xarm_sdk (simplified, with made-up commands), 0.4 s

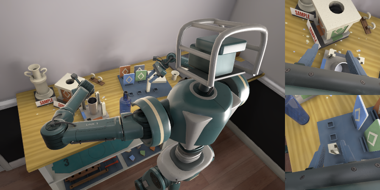R 530 -119 136, 13 63 -77, 98 -20 0, 38. L 534 354 181, 64 5 -76, 8 -100 0, 70. Base. Camera -284 485 968, 59 -40 -70, -49 -87 9
right.set_servo_cartesian([529.8, -118.7, 135.6, -180.0, -39.8, 78.3])
right.set_gripper_position(297)
left.set_servo_cartesian([533.9, 354.0, 180.6, 179.9, -40.3, 4.5])
left.set_gripper_position(540)
base.move(0.0, 0.0, 0.0)

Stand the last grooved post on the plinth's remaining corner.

right.set_servo_cartesian([529.7, -118.6, 123.6, -180.0, -39.8, 78.2])
left.set_servo_cartesian([533.8, 354.1, 180.6, 179.9, -40.3, 4.5])
